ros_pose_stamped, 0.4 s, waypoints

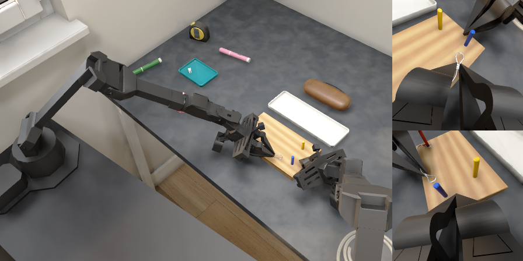R 503 -115 28, 26 71 -65, 94 -33 2, 0. L 474 -27 36, 28 -68 -68, -91 -40 3, 5. Camera -187 -449 1100, 44 47 -77, 63 -77 -11
right_pose: {position: {x: 0.5033, y: -0.1145, z: 0.0280}, orientation: {x: -0.739, y: -0.531, z: -0.345, w: 0.231}}
right_gripper: {position: 0.0000}
left_pose: {position: {x: 0.4739, y: -0.0268, z: 0.0358}, orientation: {x: 0.772, y: -0.495, z: 0.326, w: 0.231}}
left_gripper: {position: 0.0050}

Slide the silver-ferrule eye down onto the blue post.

right_pose: {position: {x: 0.5031, y: -0.1146, z: 0.0280}, orientation: {x: -0.739, y: -0.532, z: -0.345, w: 0.230}}
left_pose: {position: {x: 0.4672, y: -0.0403, z: 0.0314}, orientation: {x: 0.757, y: -0.516, z: 0.320, w: 0.240}}
left_gripper: {position: 0.0001}
